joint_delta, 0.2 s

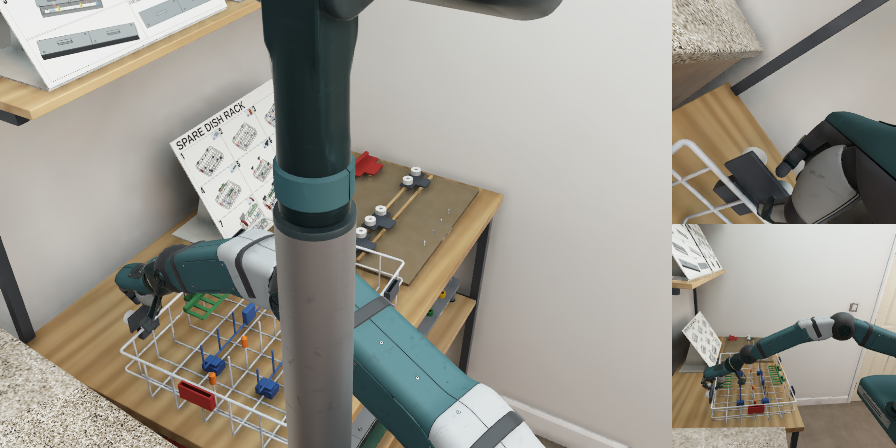R joints -77 68 54 7 -21, 241 782 136, 26 19 -95, -6 98 18, 15, tips 15 26 125, 15 68 125, 6 43 74. Torso joints 751. Base. Camera -344 -33 998, 67 45 -58, 56 -83 0

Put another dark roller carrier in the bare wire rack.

R500476510515500507t500495500i500504500m500500500 B500500500
